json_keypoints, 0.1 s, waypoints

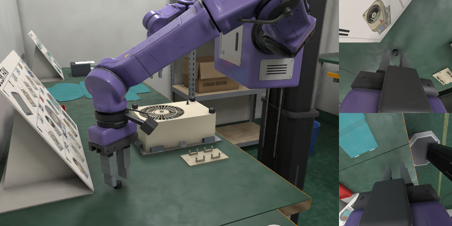R 356 -240 918, 0 0 -100, -100 -2 0, 26. L 526 392 829, -1 0 -100, -73 -68 1, 29. Base. Camera 508 963 1163, -16 -93 -32, -98 17 -1
{"right": {"points": [356.0, -239.7, 1038.0, 379.2, -239.3, 918.0, 332.8, -240.4, 918.0]}, "left": {"points": [526.5, 392.6, 948.8, 507.7, 375.6, 828.9, 544.0, 409.1, 828.7]}, "base": [0.0, 0.0, 0.000]}

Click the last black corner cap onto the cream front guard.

{"right": {"points": [356.4, -240.0, 1037.8, 379.2, -239.0, 917.7, 332.8, -240.2, 917.9]}, "left": {"points": [526.5, 392.5, 935.6, 507.6, 375.8, 815.7, 544.3, 408.9, 815.5]}, "base": [-0.1, 0.0, 0.000]}
